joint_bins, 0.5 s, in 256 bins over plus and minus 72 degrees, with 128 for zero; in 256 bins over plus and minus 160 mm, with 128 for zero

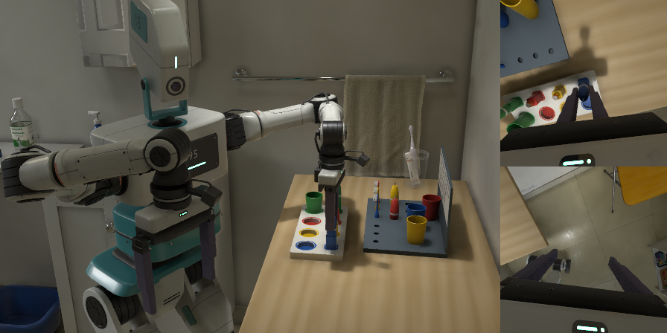R joints 127 49 -110 77 -69 103 -154, 497 -353 250, 0 0 -100, 0 -100 0, 128. L joints 101 67 -94 121 -83 93 -103, 378 287 94, 0 0 -100, 39 -92 0, 26. Torso joints 284. Base. Camera 1215 -937 816, -64 69 -35, 74 67 -4

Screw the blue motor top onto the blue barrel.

128 128 128 128 128 128 128 255 126 128 130 128 128 129 96 1 128 128 128 128
